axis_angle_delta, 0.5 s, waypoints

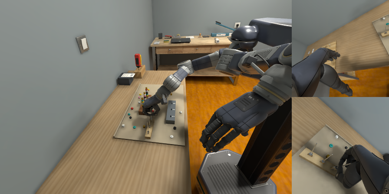R 588 -152 867, 0 0 -100, 93 -36 0, 0, tips 18 38 106, 20 52 108, 6 44 69, -10 41 62, -21 40 56. L 443 230 1087, 0 0 -100, -100 0 0, 96, tips 15 12 123, 21 -106 124, 4 -106 125, -13 -107 122, -28 -104 102. Base. Camera 669 457 1402, -9 -83 -55, -98 15 -8

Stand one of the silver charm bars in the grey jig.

right position: -5.5 -0.5 2.4; rotation: 0.15 0.94 -0.31 14.5; thumb: 0.1 0.2 -0.1; index: 0.0 -0.2 -0.1; middle: 0.0 0.0 0.1; ring: 0.0 0.0 0.0; little: 0.1 0.0 0.1
left position: 0.0 0.0 0.0; rotation: 0.15 0.99 0.08 0.1
base: 0.0 0.0 0.0
